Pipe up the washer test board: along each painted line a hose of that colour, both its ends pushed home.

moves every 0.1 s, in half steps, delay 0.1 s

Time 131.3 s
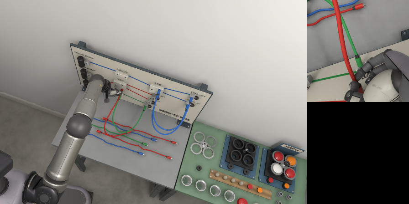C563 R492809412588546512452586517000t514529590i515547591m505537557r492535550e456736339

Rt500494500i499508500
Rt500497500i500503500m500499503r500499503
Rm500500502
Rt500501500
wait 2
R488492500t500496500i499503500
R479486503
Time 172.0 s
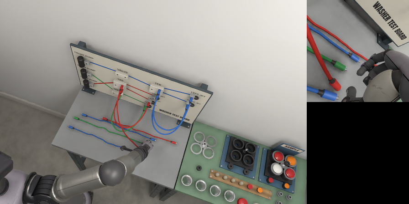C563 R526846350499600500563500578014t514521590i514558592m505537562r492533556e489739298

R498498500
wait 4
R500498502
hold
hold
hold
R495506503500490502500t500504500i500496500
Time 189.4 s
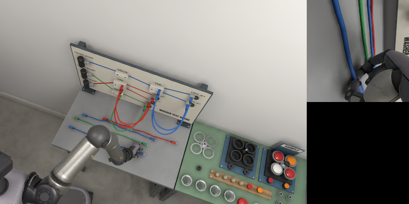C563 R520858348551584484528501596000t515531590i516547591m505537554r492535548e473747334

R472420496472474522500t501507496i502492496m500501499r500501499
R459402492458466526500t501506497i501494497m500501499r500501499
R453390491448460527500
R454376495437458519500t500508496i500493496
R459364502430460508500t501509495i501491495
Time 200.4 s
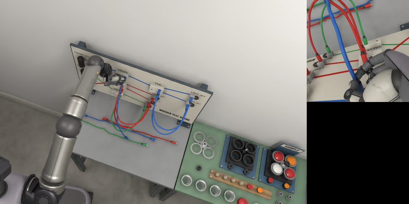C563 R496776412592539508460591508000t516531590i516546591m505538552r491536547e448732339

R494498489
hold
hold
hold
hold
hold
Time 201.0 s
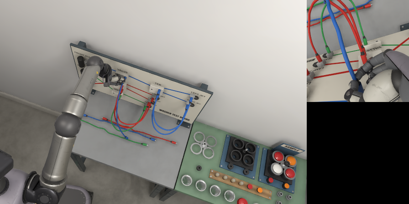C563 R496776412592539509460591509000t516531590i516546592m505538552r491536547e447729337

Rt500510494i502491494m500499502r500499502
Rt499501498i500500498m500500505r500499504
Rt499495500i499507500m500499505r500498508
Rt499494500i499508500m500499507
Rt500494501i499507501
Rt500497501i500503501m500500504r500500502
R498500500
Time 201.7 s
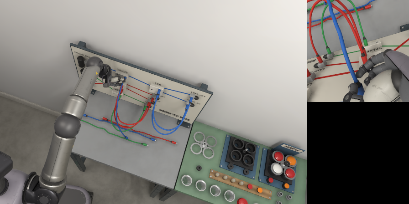C563 R495776411592539508460591509008t514525590i515554592m505536561r492534555e447729337

Ri500499500
Rm500500501
hold
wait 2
R488494500t500496500i500504500
R477488503
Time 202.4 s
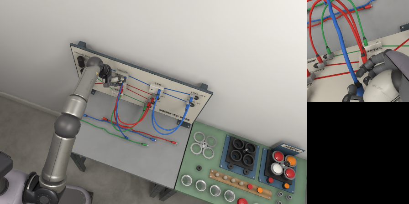C563 R495776411592539508460591509009t514524591i515555592m505537562r492534555e447729337

R469484506
R467482503
R469476493498504502500
R467468477493510505500
R456462445485516520500
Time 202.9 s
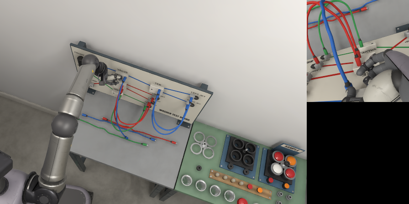C563 R490773411592540507460591508014t514521591i515558592m505537562r492534555e445728337

R440466410478520537500
R432484385476522555500
R434510371474524567500
R444538370473530571500
R454560374471534573500
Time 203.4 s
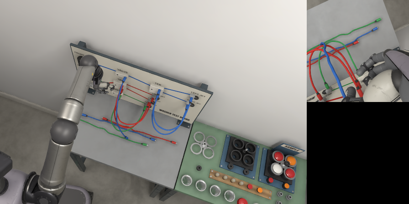C563 R479772391574566487433575504014t514521591i515558592m505537562r492534555e449720327

R465578380469540570500
R474592385468544566500
R484606390467548562500
R491612396467552560500
R500618401468556556500
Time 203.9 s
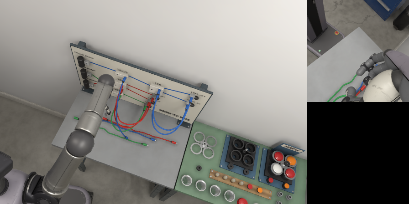C563 R473790368532584455410542515014t514521591i515558592m505537562r492534555e465723318

R506622406470558554500
R513624413472562551500
R518626416473564549500
R526624423475566545500
R529622427477568543500
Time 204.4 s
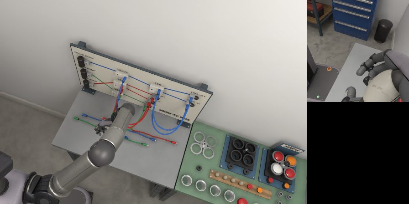C563 R474814350481575437413516546014t514521591i515558592m505537562r492534555e483737313

R536618437482570540500
R541614441486572538500
R549608453489574533500
R556600462492578529500
R562586475497580522500
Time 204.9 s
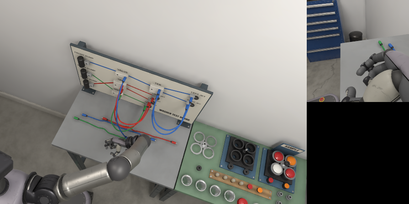C563 R481835341435559451442503581014t514521591i515558592m505537562r492534555e496757303

R569572488500582514500
R574556503503582507500
R578544518504582499500
R580528534503582490500
R580518546502582484500
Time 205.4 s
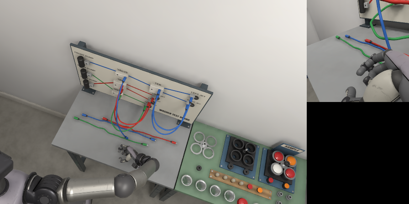C563 R495847343417555494492500600014t514521591i515558592m505537562r492534555e499768290

R574506561501580478500
R566498572502576474500
R551490578498566471500e493454509
R533488576496554471500e492456513
R513490565496538475500e493466517
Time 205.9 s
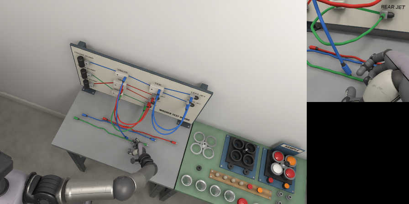C563 R508847357433567531539496592014t514521591i515558592m505537562r492534555e498761290

R497494550497524481500e494476511
R491496531498512490500
hold
hold
hold
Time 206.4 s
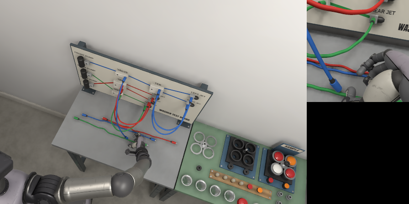C563 R508847364442573536548495587014t514521591i515558592m505537562r492534555e498758291

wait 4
R500500502
hold
hold
R498498500
hold
hold
hold
R483506508499494494500t500501499i500498499
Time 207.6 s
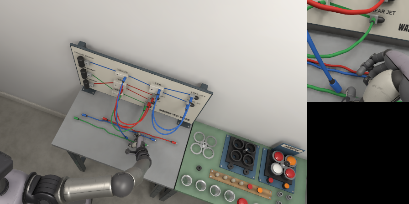C563 R508847364442573536548495587014t514521591i515558592m505537562r492534555e498758291

R469512518500490488500t500505498i500495498m500500499r500500499
R454520526500488486500t500502499i500498499m500499500r500499500
R450520527502488486500t500505499i500496499m500500499r500500499
R456518524t500501501i500499501m500500501r500500501
R467514517t500501500i500498500m500501500r500501500
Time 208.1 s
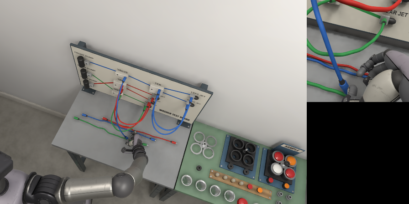C563 R502850368445577533542491590008t514525589i515554591m505536562r492534555e498762290

R480508509t501504499i501494498m500500498r500500498
Rt501500500i500498500m500501500r500500501
R494500501t500499501i500501501m500500501r500500501
Rt500501501i500498502
Rt499503501i500496501
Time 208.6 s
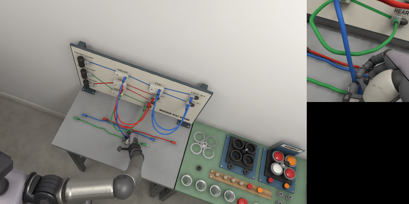C563 R499852369446577533541490591006t515526590i515552591m505537562r492534555e499764290

Rt500504500
Rt500504500i501495500
Rt500504500i501495500
Rt500498500i500498499
Rt500504498i500495497m500500499r500500499
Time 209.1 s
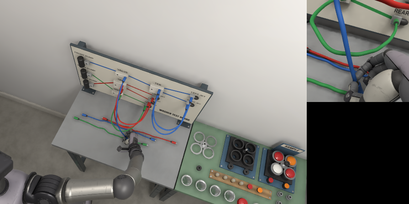C563 R499851369446577533541490591000t515529591i516547593m505537562r492534556e499764290

Rt501509495i502491494m500500497r500500497
Rt501512494i502489493
Rm500500497
Rm500500497r500500498
Ri500490494r500500498
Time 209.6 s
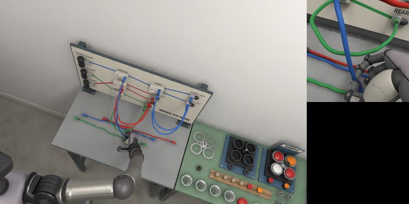C563 R499852369446577533541490591000t515530590i518545592m505537559r492534553e499764290

Rm500500497r500500498
Rr500500498
hold
Rt502512494i503488493m500500498r500500498
R503496494496494499500t502514492i503487491m500500498r500501498
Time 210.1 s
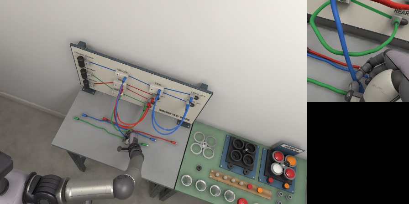C563 R499852369446577533541490591000t514531590i516545592m505537555r492534550e499764290

R506492487494488501500i503486491m500500498
R508482471490472502500m500501498r500501498
R505474454485458506500
R495466437481442505500
R484460427477432507500
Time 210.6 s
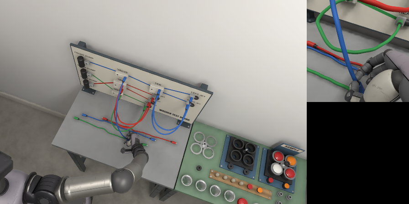C563 R500848363440578517524497597000t515531590i516545592m505538553r492535547e497757297

R471454423475424506500
R463448424475422506500
R458442429475420504500
R455436437475420502500
R453430449476420498500e453446560
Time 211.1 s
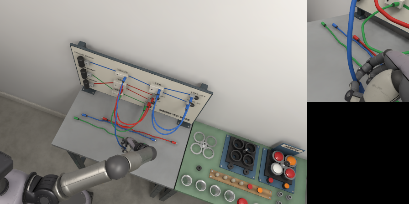C563 R494839348440575473473513596000t515531590i516545592m505538553r492535547e491748308

R451422460479420495500e445440561
R455414475479420491500
R459404490480420487500
R467398507481422481500
R472392522481424475500
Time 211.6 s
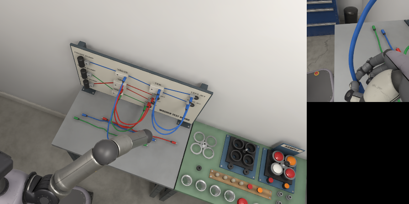C563 R487822342469572438431528567000t515531590i516545592m505538553r492535547e479736319

R483390536484426469500
R491392547487426466500
R504396557491428462500
R513404565494430459500
R524412568499432455500
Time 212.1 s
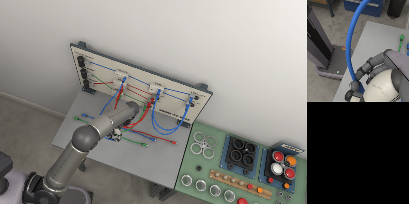C563 R488802350519568429417549525000t515531590i516545592m505538553r492535547e461726327

R534422572503434454500e425486531
R544432571507434451500
R554440573512436449500
R562450572515436450500
R570458573521438451500
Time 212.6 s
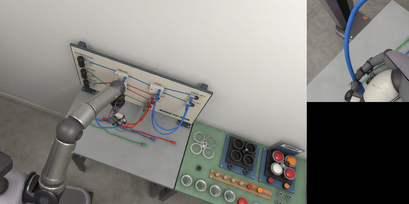C563 R498789365566557451433574495000t515531590i516545592m505538553r492535547e449724332

R576464576526440449500
R581470579532442450500
R587476584536446451500
R590482588541450455500
R584488587542458464500
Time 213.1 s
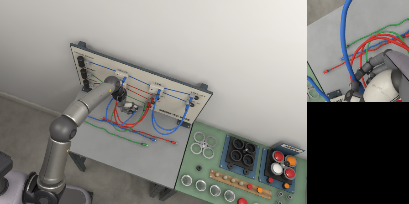C563 R515783382593536491463593492000t515531590i516545592m505538553r492535547e445723332

R573492582540466474500
R553496566533478483500
R535498548524488489500
R518498527
hold
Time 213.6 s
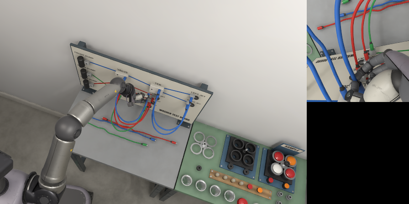C563 R526782395596524511475597507000t515531590i516545592m505538553r492535547e449726334

R501498504
hold
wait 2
R500500502506506501500
R503502505510512501500
R505500509510512501500
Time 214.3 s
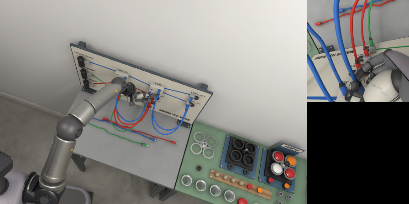C563 R527782396597524511475597509000t515531590i516545592m505538553r492535547e450727335

R504500511
R502498512504504501500
R500498512
R498498512
R496498512
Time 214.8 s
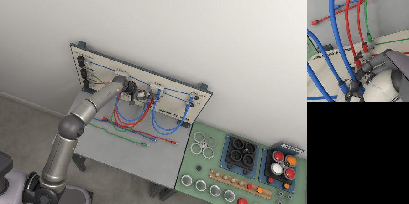C563 R528783398597524507475596514000t515531590i516545592m505538553r492535547e451730336

R496498514
R496498516
hold
hold
hold
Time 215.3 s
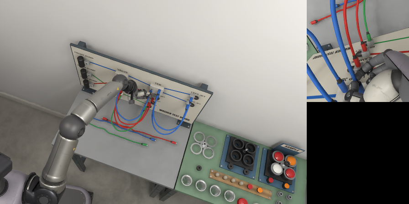C563 R528783399597524507475596514000t515531590i516545592m505538553r492535547e451731337

hold
R500500516
R499500518
R499500518
hold
